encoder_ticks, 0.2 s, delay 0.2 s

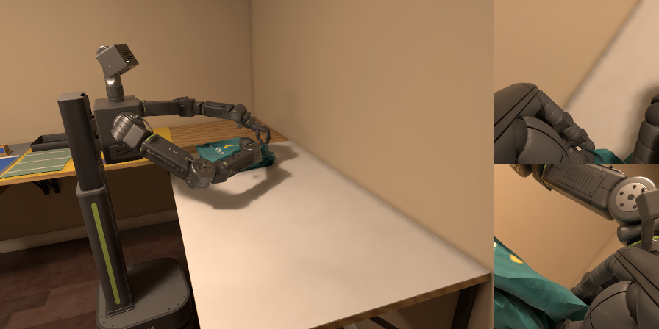R joints 49 35 -52 77 140 -49 -85, 574 -48 104, 15 75 -65, 12 63 76, 8, tips 13 26 104, 18 45 106, 4 48 105, -10 47 103, -24 54 92. L joints 86 7 -90 58 67 -41 27, 689 -73 118, 17 -12 -98, -82 54 -21, 0, tips 12 -30 103, 18 -39 104, 3 -37 105, -10 -38 103, -23 -40 92. Torso joints 675. Base. Camera 48 -1414 601, 35 86 -37, 92 -39 -5
2602,2446,1455,2919,3638,1486,1080,8,13,26,104,18,45,106,4,48,105,-10,47,103,-24,54,92,3021,2126,1019,2702,2807,1583,2355,0,12,-30,103,18,-39,104,3,-37,105,-10,-38,103,-23,-40,92,675,0,0,2048

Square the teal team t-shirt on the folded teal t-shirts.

2602,2446,1454,2919,3639,1486,1080,0,13,33,104,18,39,105,4,40,105,-10,38,102,-23,44,92,3021,2126,1020,2702,2807,1583,2355,0,17,-58,89,15,-22,95,4,-30,100,-10,-38,103,-23,-40,92,675,0,0,2048
